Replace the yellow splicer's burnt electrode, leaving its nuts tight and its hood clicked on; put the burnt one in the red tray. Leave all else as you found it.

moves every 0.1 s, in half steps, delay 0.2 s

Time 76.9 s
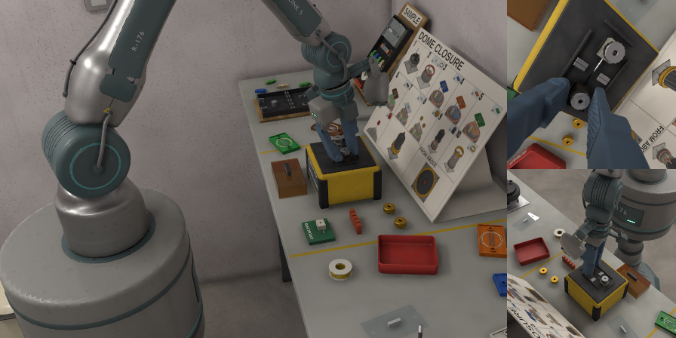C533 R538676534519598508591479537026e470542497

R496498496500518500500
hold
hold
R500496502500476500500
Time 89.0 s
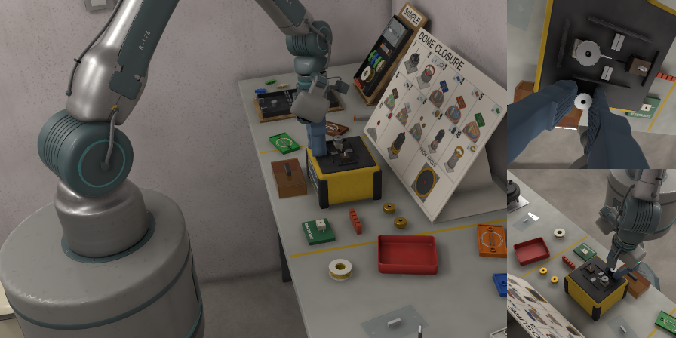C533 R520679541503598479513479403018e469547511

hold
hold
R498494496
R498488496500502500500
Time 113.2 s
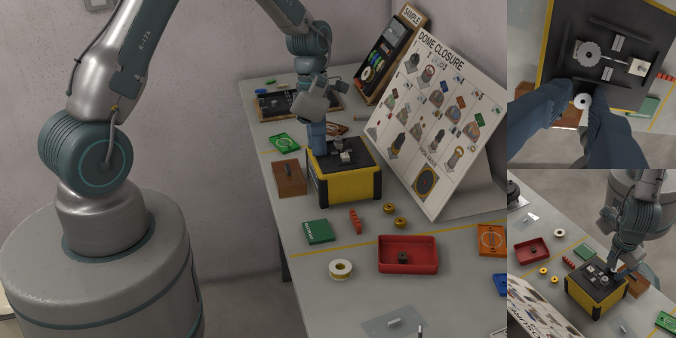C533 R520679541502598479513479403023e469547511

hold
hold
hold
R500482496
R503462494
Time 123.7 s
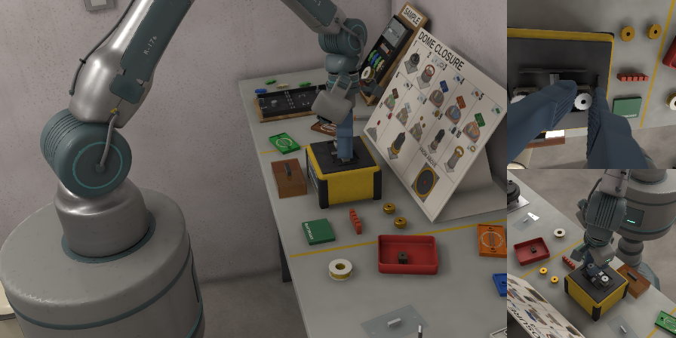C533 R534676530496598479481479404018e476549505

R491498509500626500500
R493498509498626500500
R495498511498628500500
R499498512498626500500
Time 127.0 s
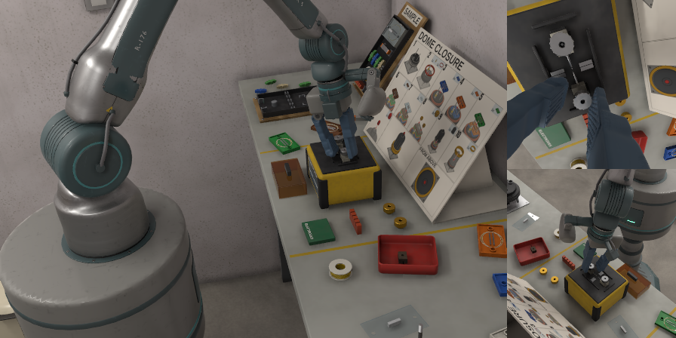C533 R537676532518598491588480458027e470543502

R506498503500446500500
R505496507500422500500
R501496510502410500500
R499496510502406500500
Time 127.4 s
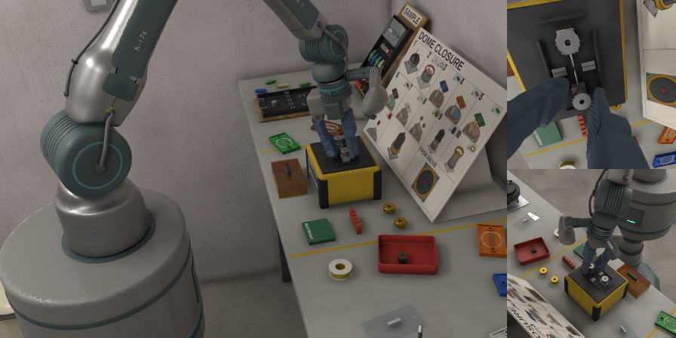C533 R537676532519598494594480474027e470543501

R497498510502404500500
R495498509502406500500
R493498509502406500500
R489496509502404500500
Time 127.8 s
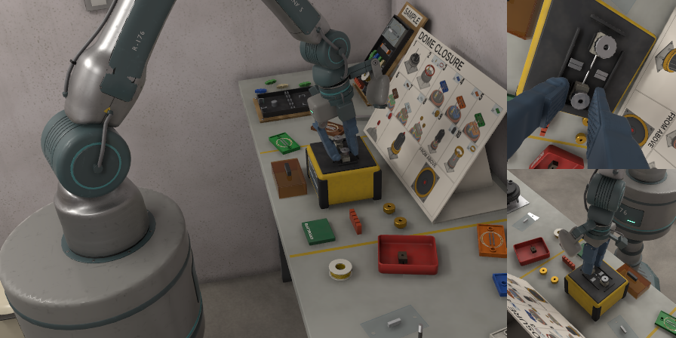C533 R538676535518598509588480543027e470542497

R489496507502402500500
R487498505502394500500
R483498504502384500500
R482498500502378500500
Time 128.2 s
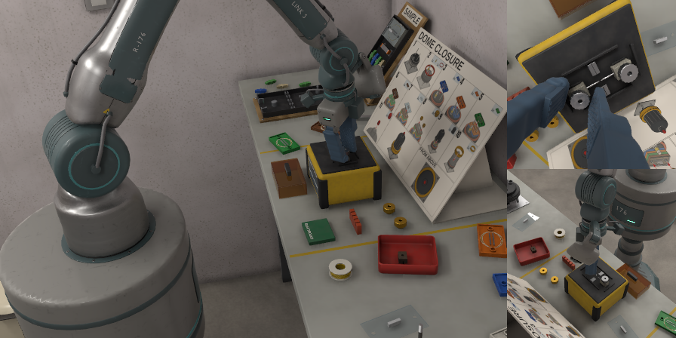C533 R536676536509598518543480588027e473543495

R482496498502376500500
R483498494502374500500
R485498490502374500500
R487498486502374500500
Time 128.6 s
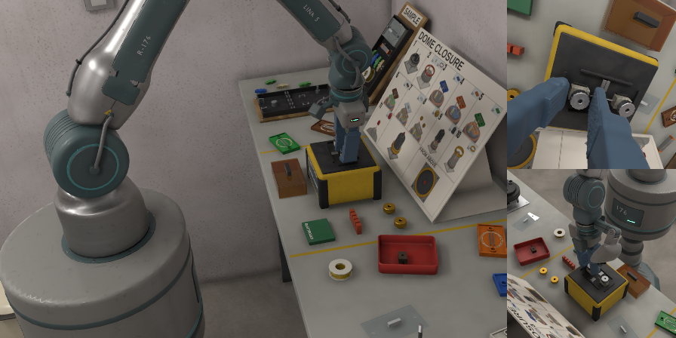C533 R533676537492598519463479590027e477546495

R490498485500374500500
R492498485500374500500
R494498483500374502500
R500496482500374500500
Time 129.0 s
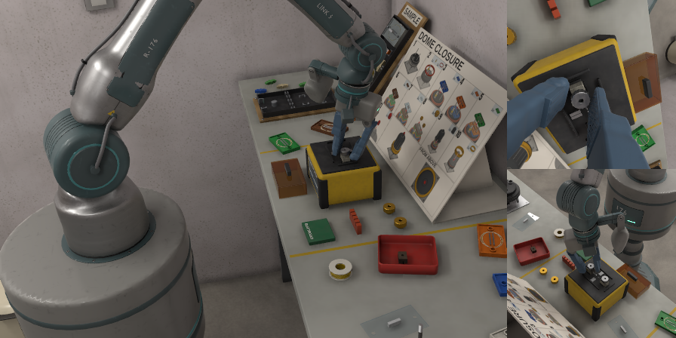C533 R531676534481598509410480538027e479549498

R504498482500374500500
R506498485500374500500
R508498487500374500500
R511498489500376500500
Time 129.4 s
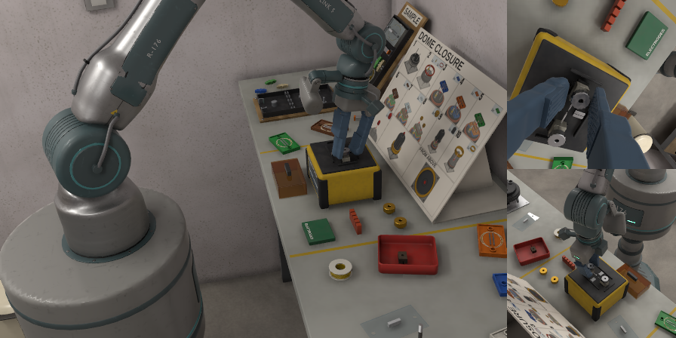C533 R531676531483598489419480446027e479551503

R513498491500378500500
R510498497500396500500
R508496503500422500473
R504496502500456498500
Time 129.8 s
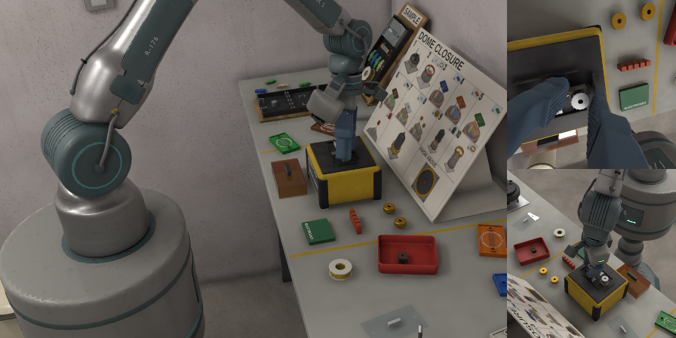C533 R534676529497598479489479403027e475549505

hold
hold
R498498498500504500500
R496498498500524500500
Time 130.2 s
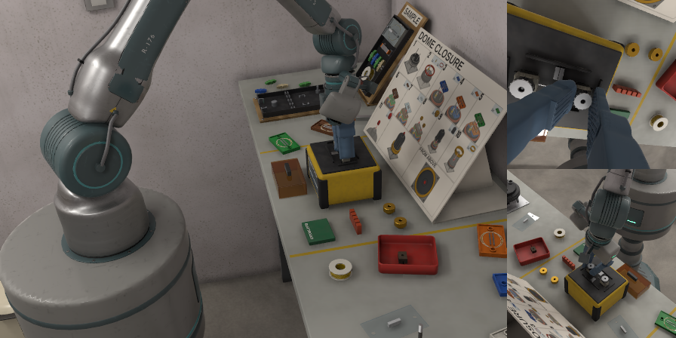C533 R535676530504598479515479403018e474548505

R492498499500554500500
R490498501500586500500
R488498503500610500500
R487498505500622500500
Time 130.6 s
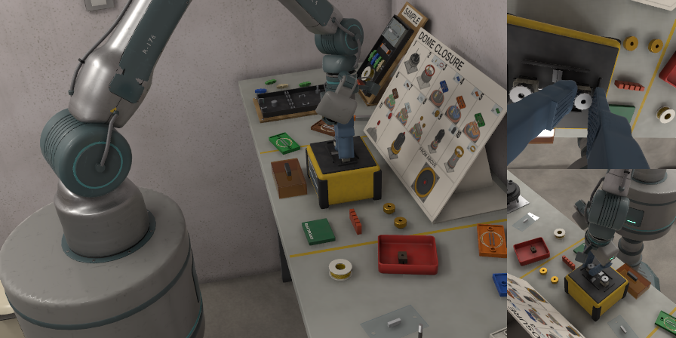C533 R534676530500598479498479402018e475549505

R489498507500626500500
R491498509500626500500
R493498511498626500500
R497498512498624500500
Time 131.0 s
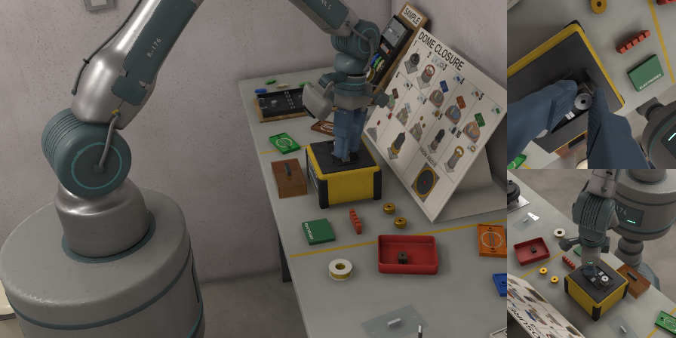C533 R532676531483598488421479442018e480551502

R499498512498624500500
R501498512500626500500
R505498511500626500500
R507498509498626500500
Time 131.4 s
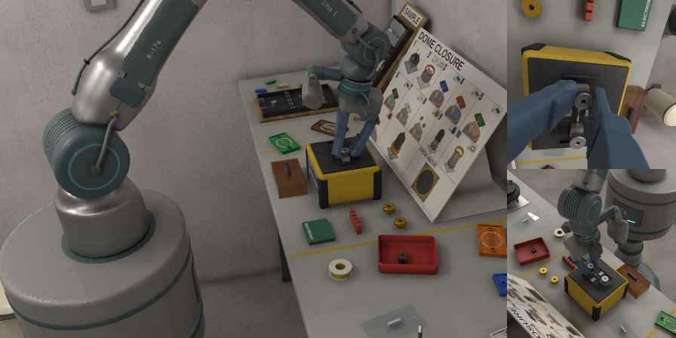C533 R531676533479598503403479513018e480550499

R507498507498624500500
R509498505498626500500
R510498503500626500500
R510498499500622500500
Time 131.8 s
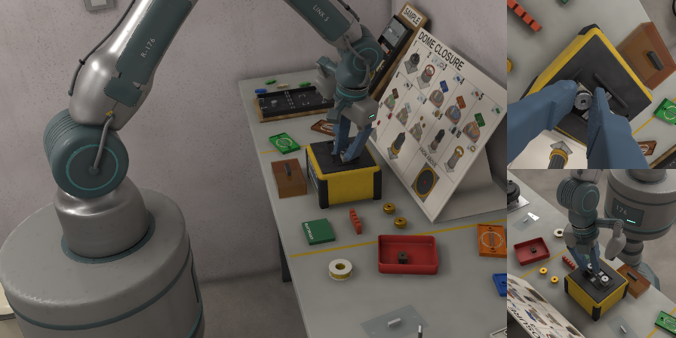C533 R533676535489598518448479583018e478546495

R510498497498616500500
R509498495498610500500
R507498493500602500500
R505498493500596500500
